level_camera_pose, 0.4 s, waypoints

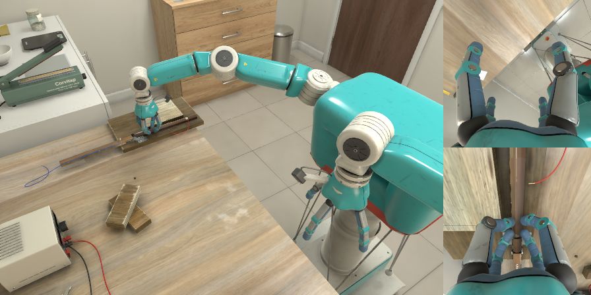R -278 757 949, 1 100 1, -25 1 -97, 18, tips 0 -14 121, 17 0 124, 0 17 123, -17 0 122. L 224 542 382, 0 100 -1, -51 1 86, 126, tips 0 73 123, 73 0 123, 0 -73 123, -73 0 123. Camera 797, -1 67 74, 100 1 0
R430689487501600501475501403018t500500500i500500500m500500500r500500500 L556636345500600499449501586126t500500500i500500500m500500500r500500500

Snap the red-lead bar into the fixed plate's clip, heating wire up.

R430690487500600500475500403023t500491502i505500499m500505500r494500501
